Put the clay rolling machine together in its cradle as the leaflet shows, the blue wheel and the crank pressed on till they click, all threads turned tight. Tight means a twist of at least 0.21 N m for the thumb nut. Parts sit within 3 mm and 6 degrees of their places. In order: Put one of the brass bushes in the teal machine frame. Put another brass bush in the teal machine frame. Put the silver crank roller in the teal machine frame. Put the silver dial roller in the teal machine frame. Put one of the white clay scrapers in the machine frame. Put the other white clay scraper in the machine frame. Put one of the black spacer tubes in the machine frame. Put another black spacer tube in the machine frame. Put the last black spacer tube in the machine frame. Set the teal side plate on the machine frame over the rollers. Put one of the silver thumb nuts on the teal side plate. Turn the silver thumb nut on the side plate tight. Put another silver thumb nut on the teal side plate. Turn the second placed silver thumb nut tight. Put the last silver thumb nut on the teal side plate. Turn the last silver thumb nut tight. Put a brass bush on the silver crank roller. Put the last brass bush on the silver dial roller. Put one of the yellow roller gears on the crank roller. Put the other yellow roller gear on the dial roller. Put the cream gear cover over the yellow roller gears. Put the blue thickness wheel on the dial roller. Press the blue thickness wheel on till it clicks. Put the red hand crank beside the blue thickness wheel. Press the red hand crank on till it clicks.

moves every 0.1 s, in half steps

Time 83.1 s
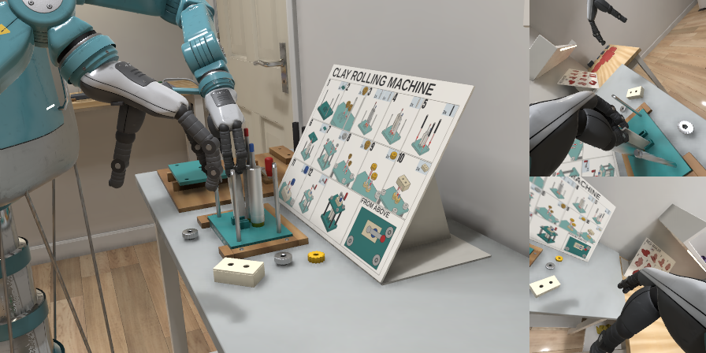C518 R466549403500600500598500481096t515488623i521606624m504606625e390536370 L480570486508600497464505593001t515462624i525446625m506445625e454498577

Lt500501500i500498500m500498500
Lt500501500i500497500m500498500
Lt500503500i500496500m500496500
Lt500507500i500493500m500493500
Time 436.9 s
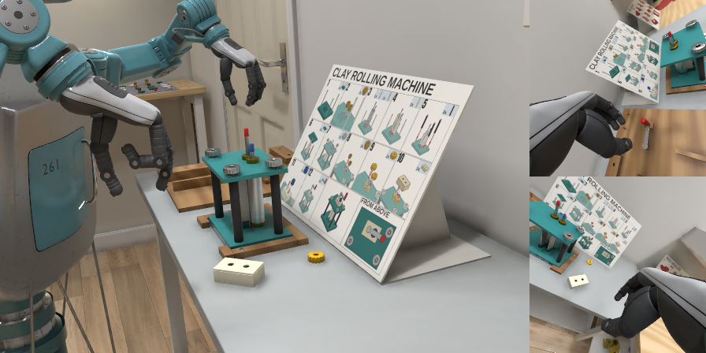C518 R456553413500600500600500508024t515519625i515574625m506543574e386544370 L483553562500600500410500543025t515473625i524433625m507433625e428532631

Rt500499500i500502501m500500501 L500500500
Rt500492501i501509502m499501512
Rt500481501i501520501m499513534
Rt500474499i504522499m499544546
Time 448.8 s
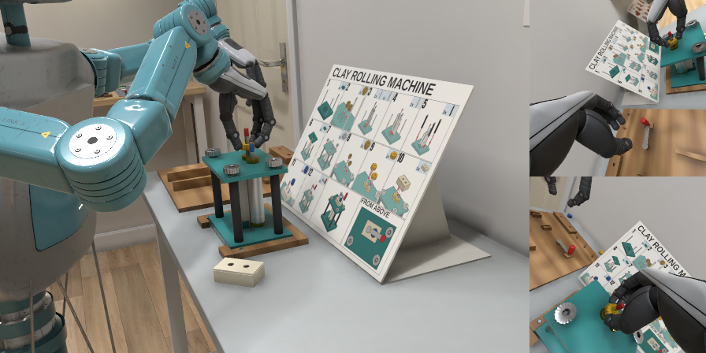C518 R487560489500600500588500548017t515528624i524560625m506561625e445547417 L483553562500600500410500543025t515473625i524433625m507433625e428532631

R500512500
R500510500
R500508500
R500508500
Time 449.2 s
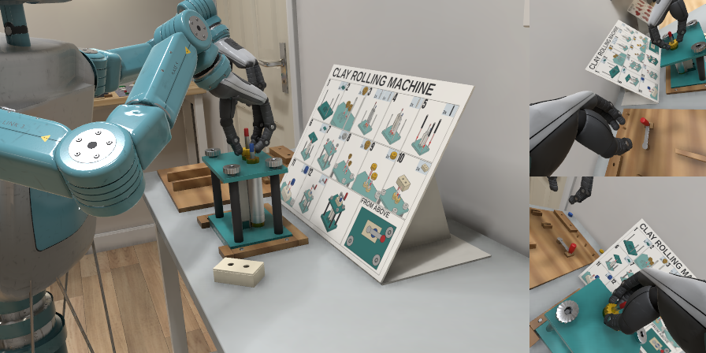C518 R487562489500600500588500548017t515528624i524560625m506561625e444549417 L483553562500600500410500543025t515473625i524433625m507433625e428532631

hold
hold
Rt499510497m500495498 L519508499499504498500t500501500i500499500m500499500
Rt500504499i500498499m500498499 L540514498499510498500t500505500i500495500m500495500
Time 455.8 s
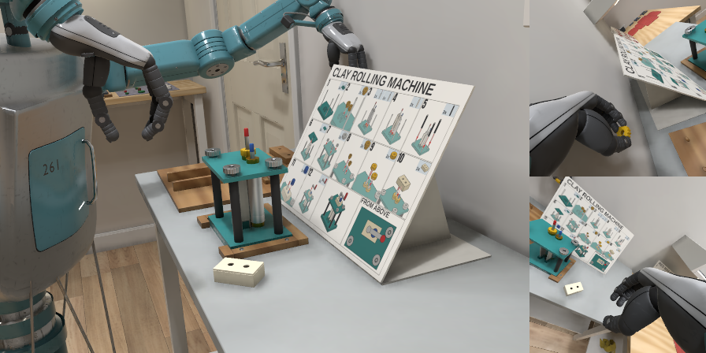C518 R455536414500600500600500508027t515525624i524568625m506568625e391531370 L541546557501600500438501579016t515470625i524439625m506438626e466530594

L482400475500498500500
L472412460500490500500
L464426445500480500500
L454442432500472500500
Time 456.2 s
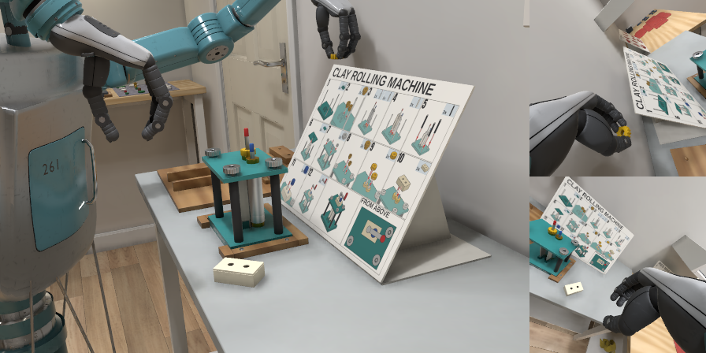C518 R456536414500600500600500508027t515525624i524568625m506568625e391531370 L534528547501600500430500572016t515470625i524439625m506438626e466520591

L446456422500468500500
L440468416501470502500
L439474414499470503500t500483495m500508496
L441476413498470501500e503474475
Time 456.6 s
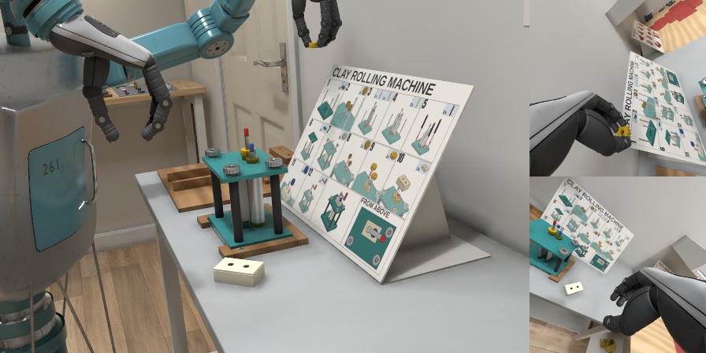C518 R455536414500600500600500508027t515525624i524568625m506568625e391531370 L521521529500600500416500554016t515470625i524439625m506438625e466517589

L441478413498472501500
L439476414498472501500
L439474414498472501500
L441474413501472502500e501452435
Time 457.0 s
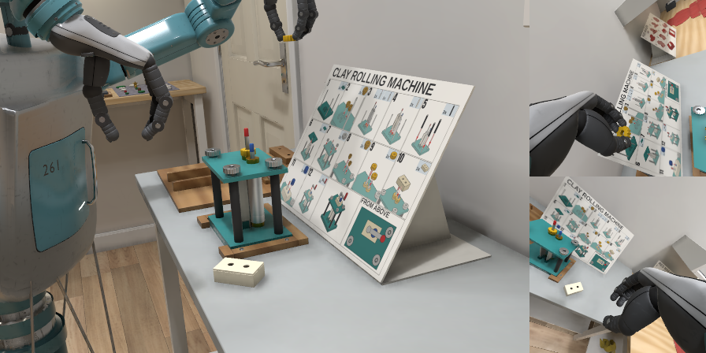C518 R455536414500600500600500508027t515525624i524568625m506568625e391531370 L510516513501600500407501537016t514470625i524439625m506438625e468510579

L441478413501470502500e487432432
L442482415500468500500e474422437
L443490419498468501500e465420436
L448508426498470501500e464434441
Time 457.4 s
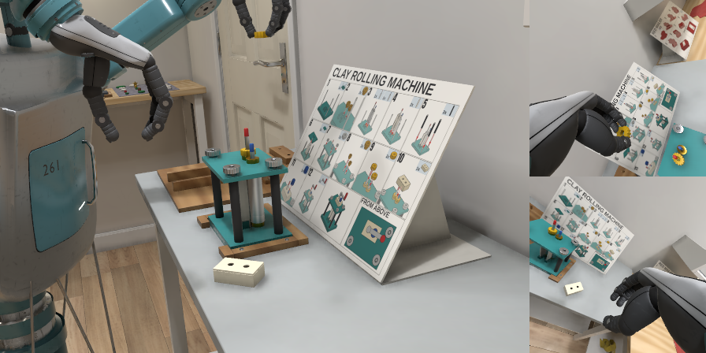C518 R456536414500600500600500508027t515525624i524568625m506568625e391531370 L496513492500600500401500512016t514470625i524439625m506438625e463494564

L454530436500474500500e474460444
L467564453500486500500e497498465
L479590467e515526483
L490602485e523538500
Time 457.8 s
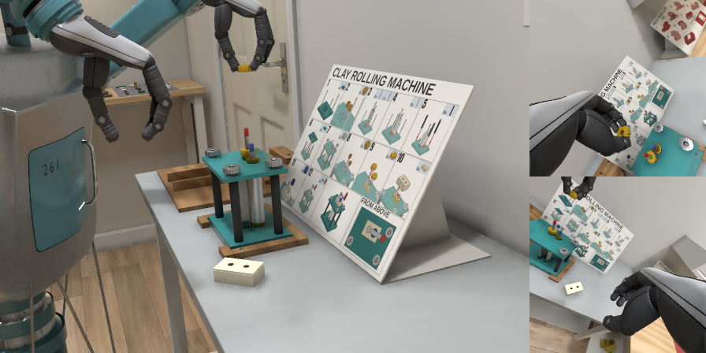C518 R456536414500600500600500508027t515525624i524568625m506568625e391531370 L489528483500600501400500503016t514470625i524439625m506438625e461492556

L495604493498500501500e525542503
L497598499
L500590500
L500568500
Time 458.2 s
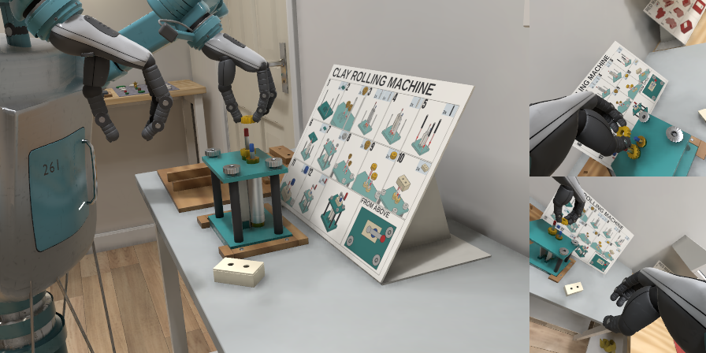C518 R456536414500600500600500508027t515525624i524568625m506568625e391531370 L489549482500600500400500503016t514470625i524439625m506438625e466501557

L500546500
L500524500
hold
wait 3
L501502502
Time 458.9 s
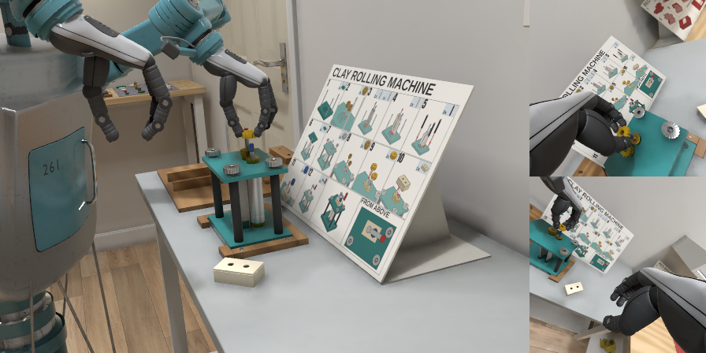C518 R455536414500600500600500508027t515525624i524568625m506568625e391531370 L489553482500600500400500503016t514470625i524439625m506438625e467504557

L501506502
L502510499
L502512499
L502510499
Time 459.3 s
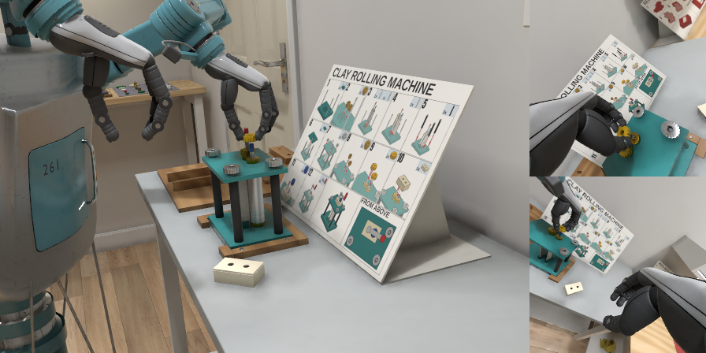C518 R455536414500600500600500508027t515525624i524568625m506568625e391531370 L489555483500600500400500503016t514470625i524439625m506438625e468505557

L502508499
L500508500
L500508500
L500506500
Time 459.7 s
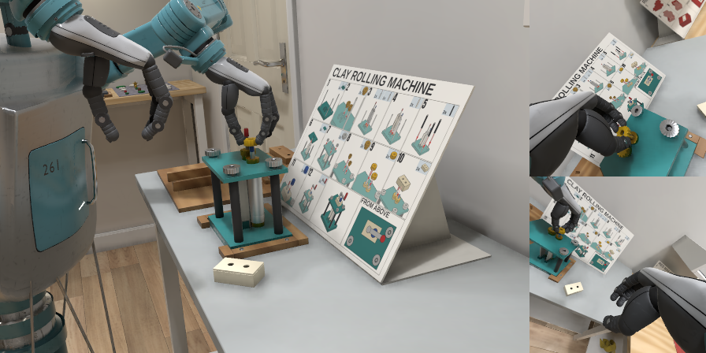C518 R455536414500600500600500508027t515525624i524568625m506568625e391531370 L489556482500600500400500503016t514470625i524439625m506438625e468506557

L500508500
L500510500
L500510500
L500512500
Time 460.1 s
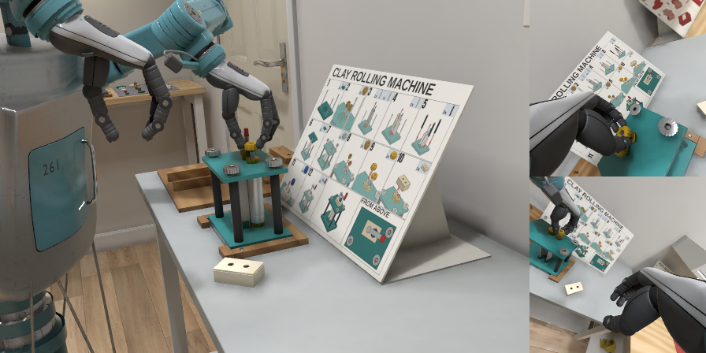C518 R455536414500600500600500508027t515525624i524568625m506568625e391531370 L489558482500600500400500503016t514470625i524439625m506438625e468507557

L500512500
L500512500e499498498
L500510500
L501510502
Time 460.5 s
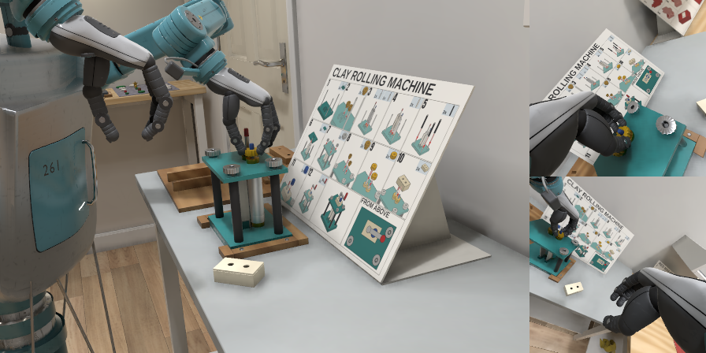C518 R455536414500600500600500508027t515525624i524568625m506568625e391531370 L489561482500600500400500503016t514470625i524439625m506438625e469508557

L501510502
L500508500
hold
hold
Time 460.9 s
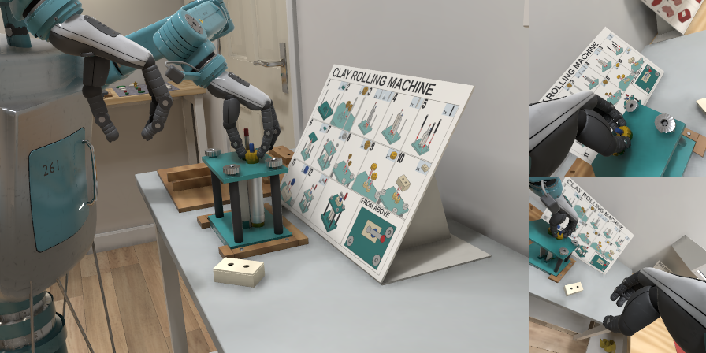C518 R455536414500600500600500508027t515525624i524568625m506568625e391531370 L489562483500600500400500503016t514470625i524439625m506438625e469508557

R508510505500492500500t500496500i500505500m500505500 Lt500490497i499505498m500505498
R516520513500484500500t500490500i500510500m500510500 Lt500498500i500501500m500501500
R525532520500476500500t500488500i500512500m500512500 Lt500501500i500499500m500499500
R531540525500468500500i500508500 Lt500501500i500498500m500498500
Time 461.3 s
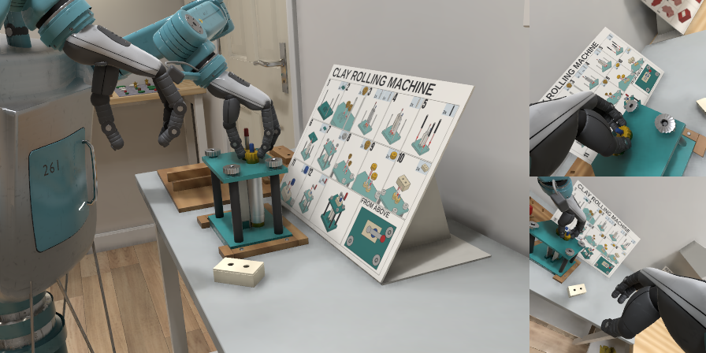C518 R458539416500600500599500516041t515519624i524575625m506575625e393533370 L489562483500600500400500503018t514472625i524438625m506438625e469508557

R534544528500464500500 Lt500501500i500498500m500498500
R535546529500462500500 L500498500t500502500i500497500m500497500
R536546531502462499500 L500482500t500504499i500496500m500496500
R536546531501462497500 L500460500t501503499i500496500
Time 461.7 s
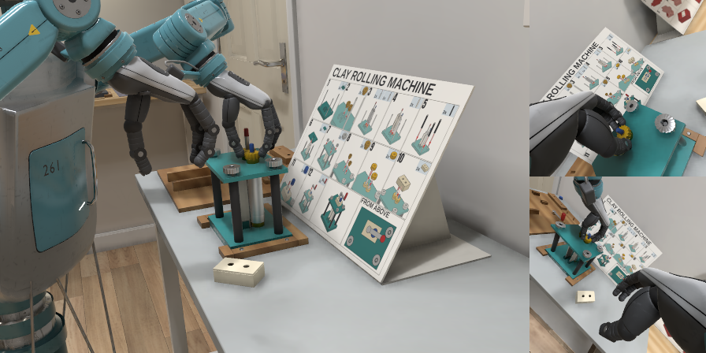C518 R466550423499600500589501545053t515513624i524581625m506581625e398538372 L489561482500600500400500503025t514474625i524434625m506434625e469508557

R535548529499462498500e528522513 L500436504t501501500
R535548529500462500500 L501424513
R536546531500462500500 L496442546500506500500
R537546531500462500500 L495468581500514500500
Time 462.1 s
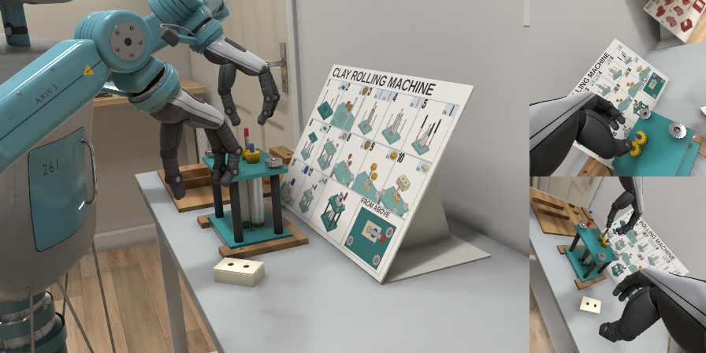C518 R474560429500600500573500569053t515513624i524581625m506581625e406544375 L489548487500600500400500505028t515475625i524432625m506432625e467502562

R536546531500462500500 L493480599500516500500e488498608
R532544528499462498500 L492484602500514500500e479502613
R525540520499462498500 L491484600501516502500e472510611
R522538517500464500500 L492486602503516501500e466516605
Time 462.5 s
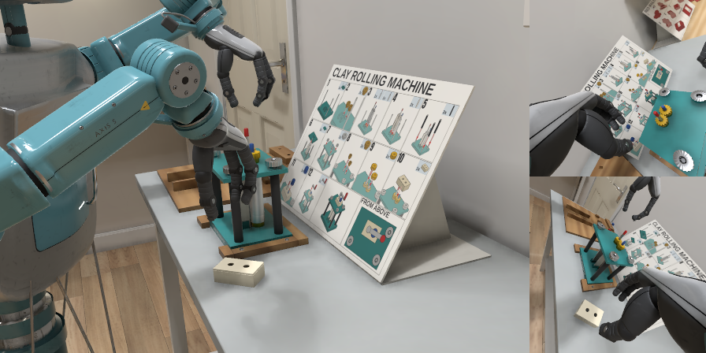C518 R481570435500600500550500587053t515513624i524581625m506581625e414549381 L487544508500600499401500517028t515475625i524432625m506432625e463503586

R521556515500478500500 L492486602503514501500e459522604
R518574514500492500500 L493484599500514500500e449524601
R510568509 L493484599500516500500
R504548505 L491486600501516502500
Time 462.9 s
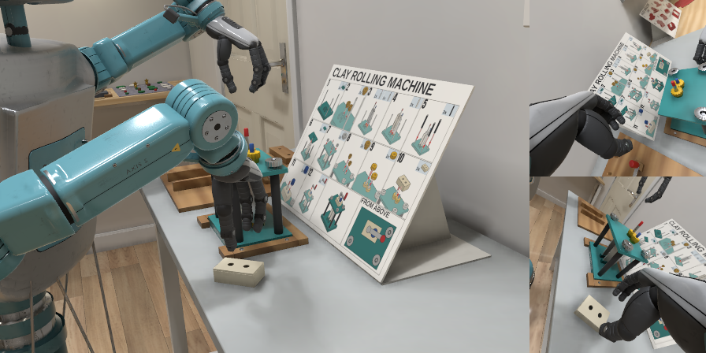C518 R484583438500600500541500591053t515513624i524581625m506581625e417555384 L486540530501600500404501528028t515475625i524432625m506432625e452508609

R501526502 L492486602501514502500
L493486599500514500500
L494486590502514499500
L494488579503512501500
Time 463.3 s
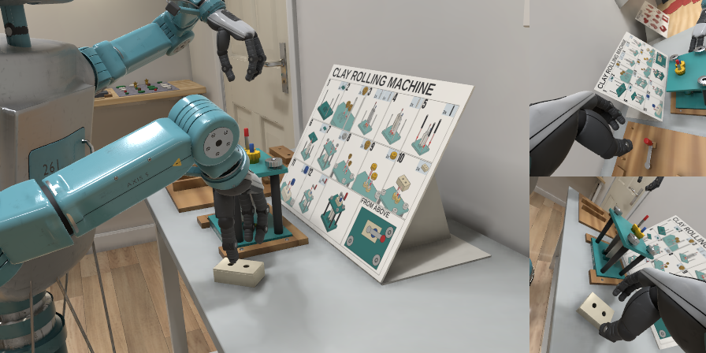C518 R485586438500600500541500591053t515513624i524581625m506581625e416556385 L484537552501600500408501538028t515475625i524432625m506432625e437517625

L496492562501510502500
L498494544500506500500
L498496522
hold
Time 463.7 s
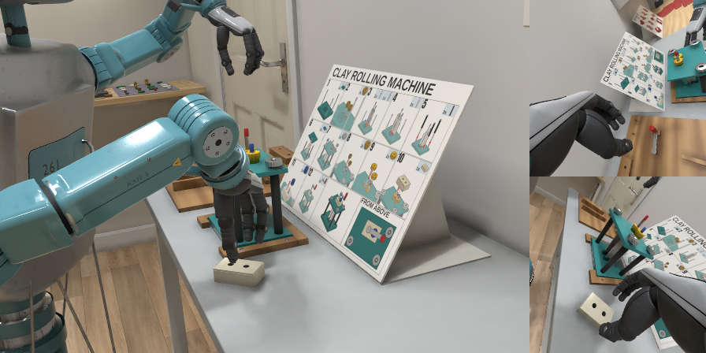C518 R485586438500600500541500591053t515513624i524581625m506581625e416556385 L483536562500600500410501543028t515475625i524432625m506432625e430521629

hold
L502500499
hold
hold
hold
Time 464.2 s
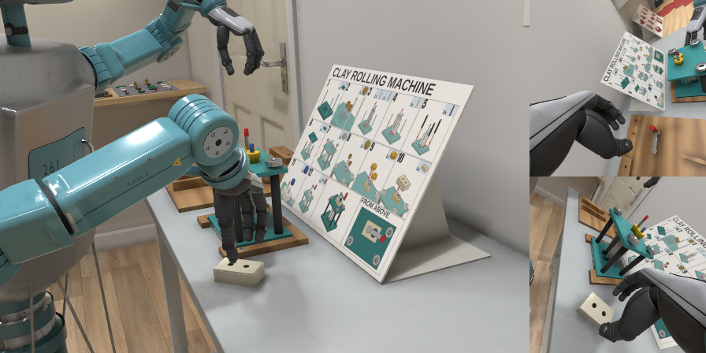C518 R485586438500600500541500591053t515513624i524581625m506581625e416556385 L483536562500600500410500543028t515475625i524432625m506432625e430521629

R493514503
R485528506
R485534506
R491532504500498500500
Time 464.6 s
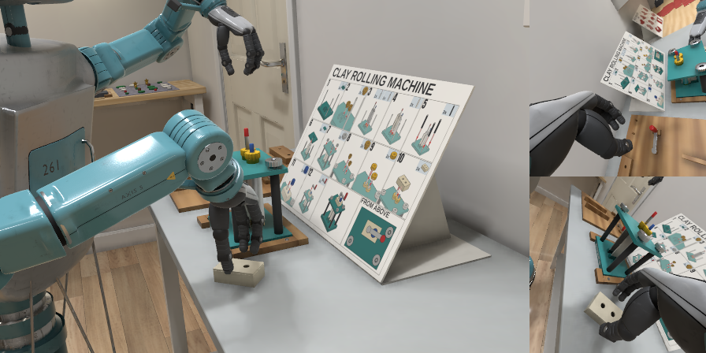C518 R482592439500600500541500591053t515513624i524581625m506581625e414558384 L483536562500600500410500543028t515475625i524432625m506432625e430521629

R494532500
R496526500
R498516501
hold
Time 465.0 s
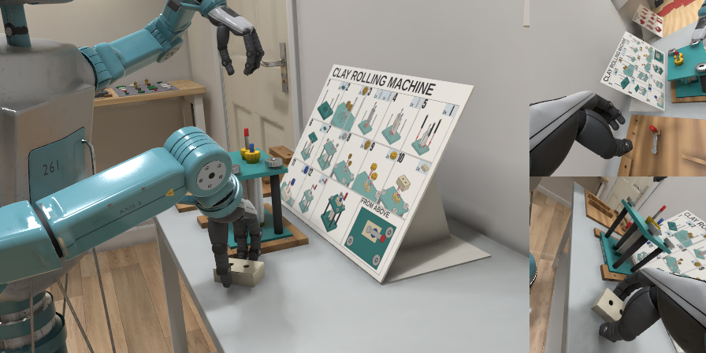C518 R481596440500600500540500591053t515513624i524581625m506581625e413560384 L483536562500600500410500543028t515475625i524432625m506432625e430521629

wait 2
Rt500506500i500495500m500495500
hold
Rt500506500i500495500m500495500
Rt500504500i500495500m500495500
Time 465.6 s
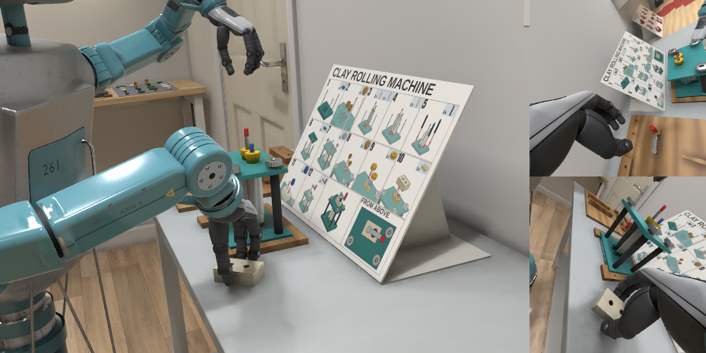C518 R481596440500600500540500591043t515518624i524576625m506576625e413561384 L483536562500600500410500543028t515475625i524432625m506432625e430521629

Rt500504500i500495500m500495500
Rt500504500i500495500m500495500
Rt500500499i500499500m501500500
Rt501507498i500498499m500498499
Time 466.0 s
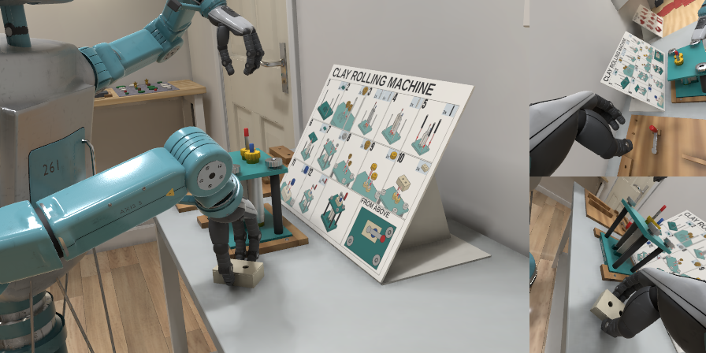C518 R481596440500600500540500592038t515519624i524572626m507573625e413561384 L483536562500600500410500543028t515475625i524432625m506432625e430521629

Rt501514497i499494499m500495498
Rt501519496i499491498m499492497
R500490500
R500470500i499491498m500491498
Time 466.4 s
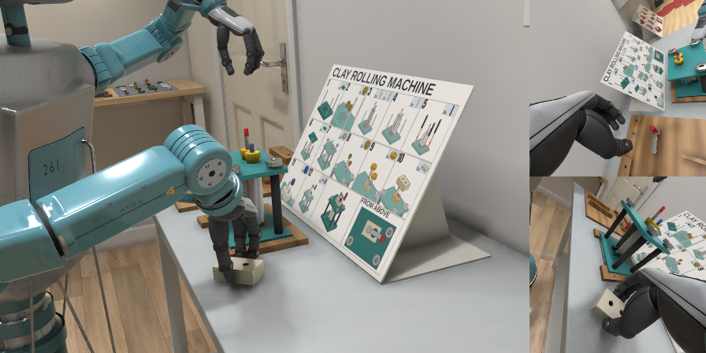C518 R481595440500600500540500592035t515522624i524572625m506572625e413560384 L483536562500600500410500543028t515475625i524432625m506432625e430521629

R500446500
R500424500i499491498
R501410504e518460497
R501402513500500500500
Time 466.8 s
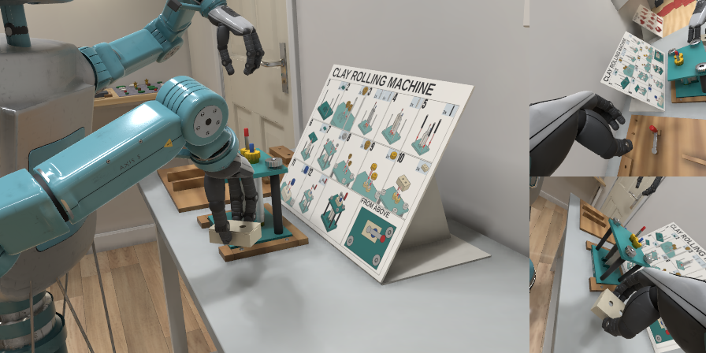C518 R482578440500600500541500591035t515522624i524571625m507572625e416554384 L483536562500600500410500543028t515475625i524432625m506432625e430521629

R503404525500502500500
R505412536500508500500
R506428543500516500500
R506446543500526500500
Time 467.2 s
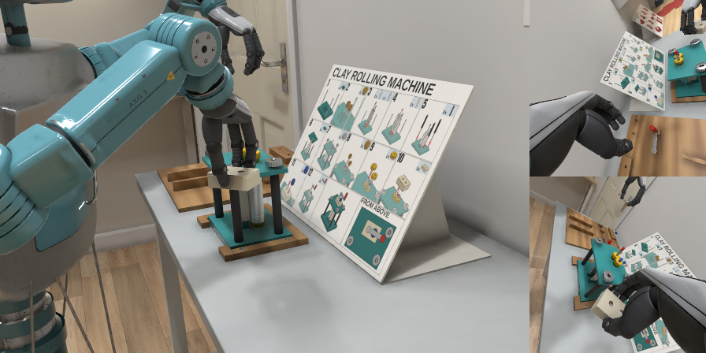C518 R482562447500600500546500589035t515522624i524571625m507572625e423546387 L483536562500600500410500543028t515475625i524432625m506432625e430521629

R506462545500532500500
R506468549502536499500
R506470555502536499500
R509472561500536500500
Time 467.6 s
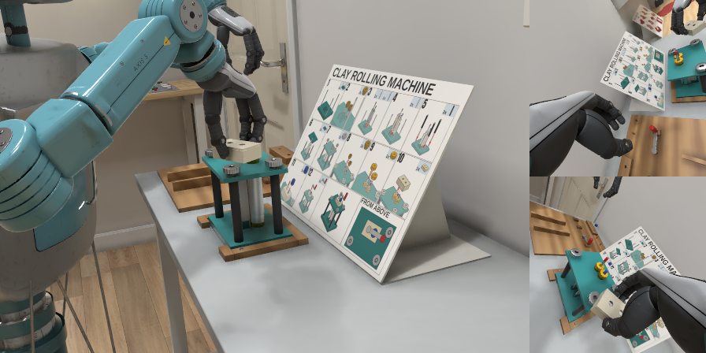C518 R484553459500600500570500572035t515522624i524571625m507572625e429542391 L483536562500600500410500543028t515475625i524432625m506432625e430521629

R511474567500536500500
R509474567502536499500
R509474567502536499500e538464548
R509474567500536500500
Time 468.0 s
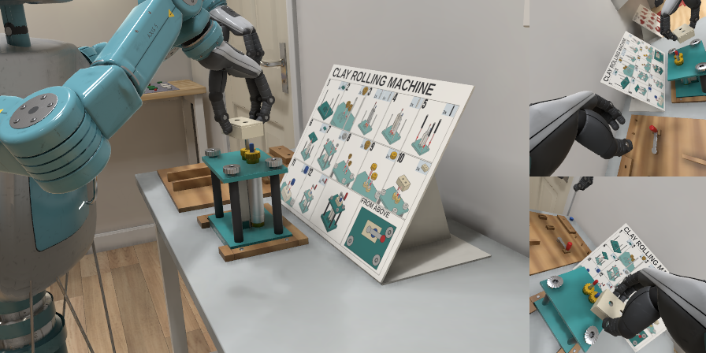C518 R486548474500600500586500551035t515522624i524571625m507572625e438535401 L483536561500600500410500543028t515475625i524432625m506432625e430521629

R508476565500534500500
R506480555500530500500
R505492541500522500500
R504508526502512499500
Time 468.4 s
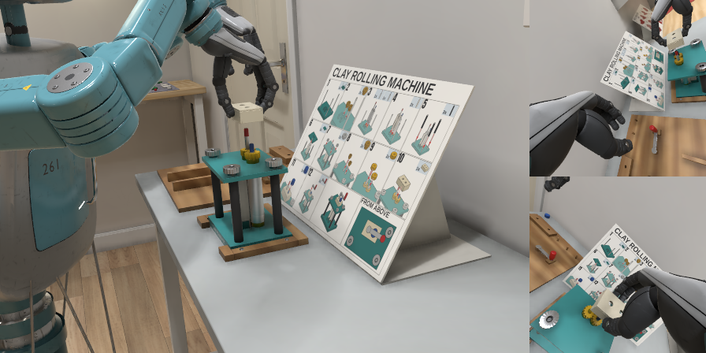C518 R487544484500600500594500534035t515522624i524571625m507572625e445528413 L483536562500600500410500543028t515475625i524432625m506432625e430521629

R502514512
R500508504
R500502500499500498500
R500500500
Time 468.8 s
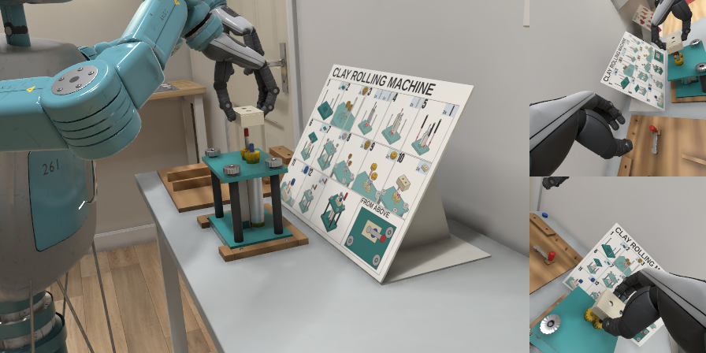C518 R488546486501600500595499532035t515522624i524571625m507572625e445529414 L483536562500600500410500543028t515475625i524432625m506432625e430521629

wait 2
R500502500
R500508500501502502500
R500512500t502517496m499491497
R500512500
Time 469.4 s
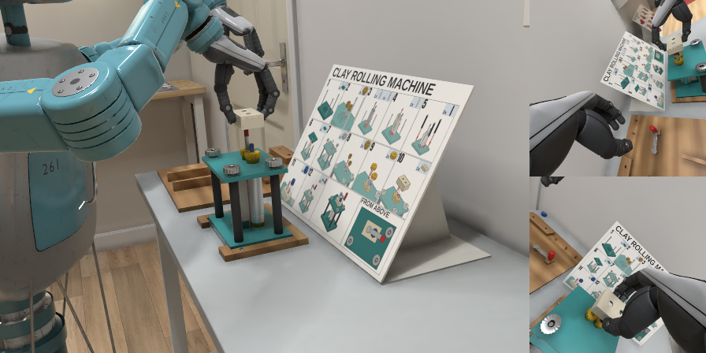C518 R488547486500600500595500531035t515522624i524571625m507572625e445530414 L483536562500600500410500543028t515475625i524432625m506432625e430521629

R500512500
R500512500
R500512500
R500512500
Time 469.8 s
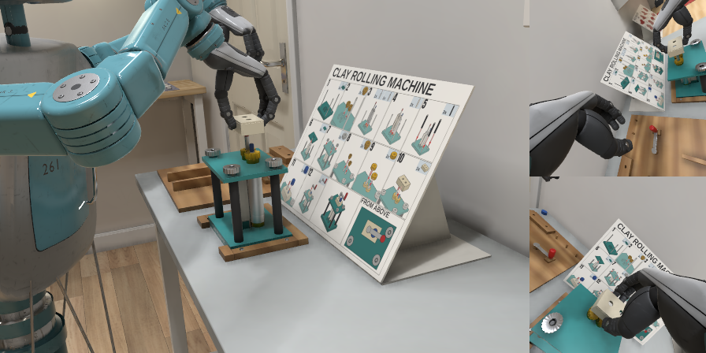C518 R488550486500600500595500531035t515522624i524571625m506571625e445532414 L483536562500600500410500543028t515475625i524432625m506432625e430521629

R500510500
R500510500500502500500
R498512501
R498510501
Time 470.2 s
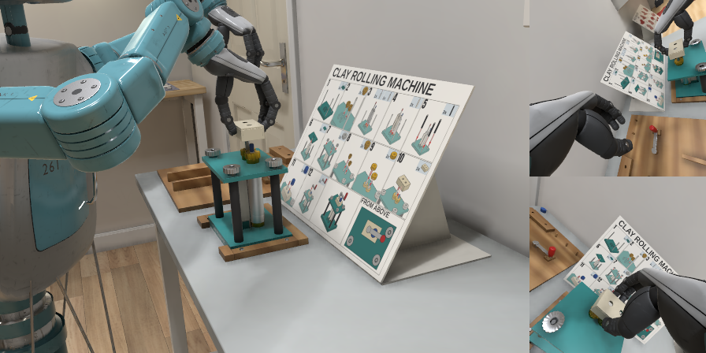C518 R488552486500600500595500530035t515522624i524571625m506571625e445533413 L483536562500600500410500543028t515475625i524432625m506432625e430521629

R500508500
R502506499
R500506500
R500506500
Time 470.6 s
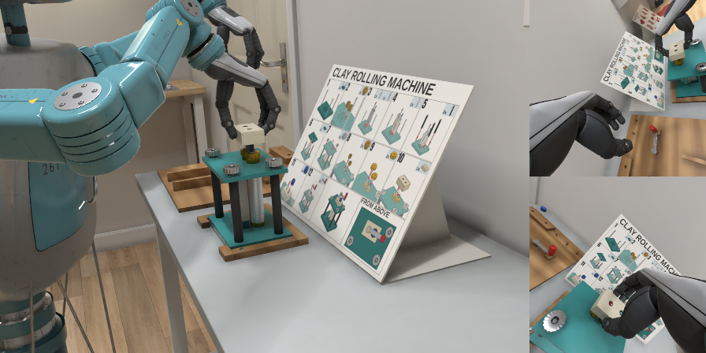C518 R488554486500600500595500530035t515522624i524571625m506571625e445534413 L483536562500600500410500543028t515475625i524432625m506432625e430521629

R500508500
R500510500
R500512500
R500512500
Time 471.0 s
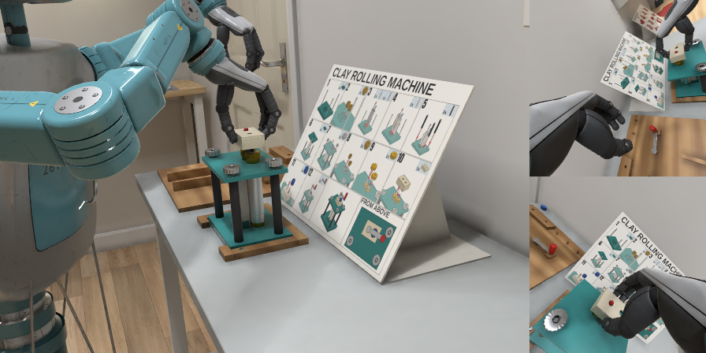C518 R488556486500600500595500530035t515522624i524571625m506571625e444535413 L483536562500600500410500543028t515475625i524432625m506432625e430521629

R500512500
R500512500
R500510500
R500508500
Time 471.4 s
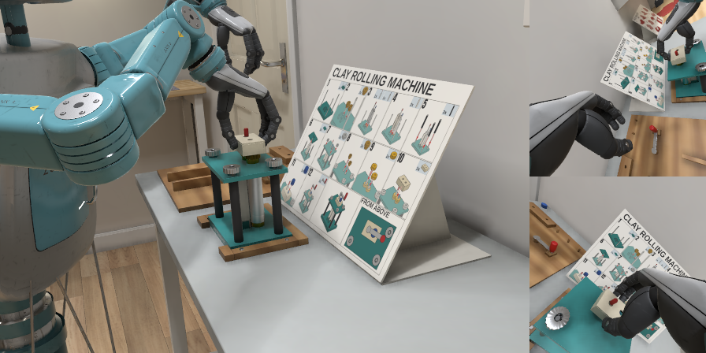C518 R488559486500600500595500530035t515522624i524571625m506571625e444537413 L483536562500600500410500543028t515475625i524432625m506432625e430521629

R500506500
R500506500
R500506500
R500508500
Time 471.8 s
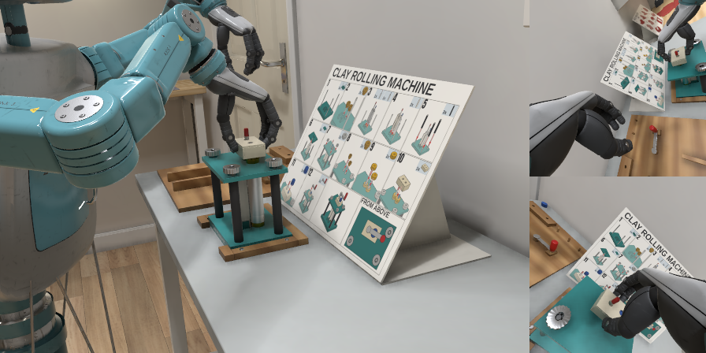C518 R488560486500600500595500530035t515522624i524571625m506571625e444538412 L483536562500600500410500543028t515475625i524432625m506432625e430521629

R500510500
R500512500
R500510500
R500506500
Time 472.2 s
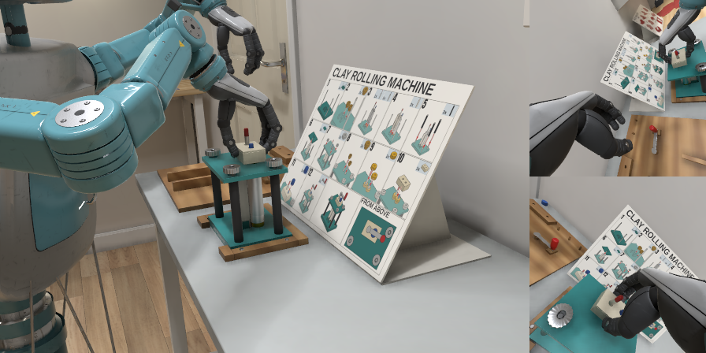C518 R488562486500600500595500530035t515522624i524571625m506571625e444539412 L483536562500600500410500543028t515475625i524432625m506432625e430521629

hold
hold
Rt500516497 L501502504500502500500
Rt500508499i500496499m500496499 L509510518502504499500t500503500i500497500m501496500
